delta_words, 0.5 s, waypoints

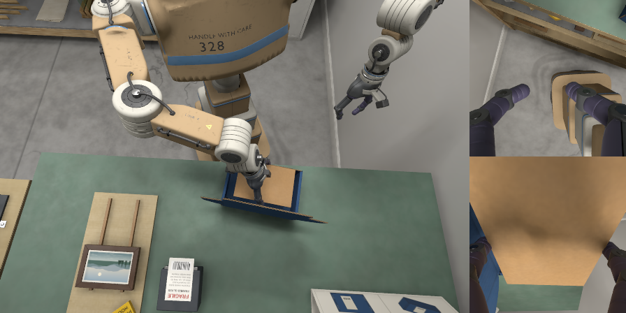R 101 718 132, 33 94 -7, 20 0 98, 120, tips 0 -69 147, 0 68 148. L 367 647 343, 3 98 -21, -95 -3 -31, 39, tips 0 28 146, 0 -28 146. Base. Camera 824, 0 96 29, 100 -1 0

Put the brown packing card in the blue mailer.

R left 3 down 59 near 7 tipaway 0 close 15t500508502i500486503 L right 0 tipaway 0 open 1t500500500i500500500
